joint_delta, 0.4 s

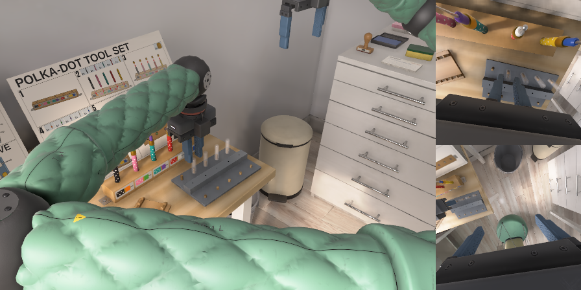R joints 93 34 -63 113 -75 116 -97, 636 -81 308, 0 0 -100, 0 -100 0, 110. L joints 100 51 -99 116 94 -86 68, 695 205 63, 0 0 -100, 7 -100 0, 22. Torso joints 443. Camera 108 635 620, 61 -53 -59, -65 -76 1

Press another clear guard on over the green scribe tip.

L485500496500485510496500
